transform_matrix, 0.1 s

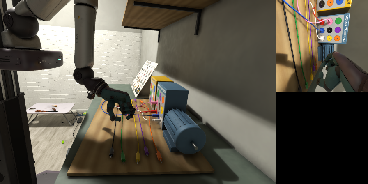R 517 -170 911, 35 -65 -68, 89 45 3, 9, tips 17 30 107, 18 64 108, 6 43 74, -10 41 66, -22 39 59. Base. Camera 557 -652 1154, 0 97 -26, 100 1 6
matrix: -0.282 0.893 0.351 0.517 0.614 0.449 -0.649 -0.170 -0.737 0.033 -0.675 0.911; gripper: 0.009; thumb: 0.017 0.030 0.107; index: 0.018 0.064 0.108; middle: 0.006 0.043 0.074; ring: -0.010 0.041 0.066; little: -0.022 0.039 0.059
base: 0.000 0.000 0.000

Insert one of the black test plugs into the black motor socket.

matrix: -0.134 0.978 0.157 0.495 0.655 0.207 -0.727 -0.216 -0.743 0.005 -0.669 0.895; thumb: 0.018 0.029 0.107; index: 0.018 0.065 0.108; ring: -0.010 0.041 0.065; little: -0.021 0.039 0.060
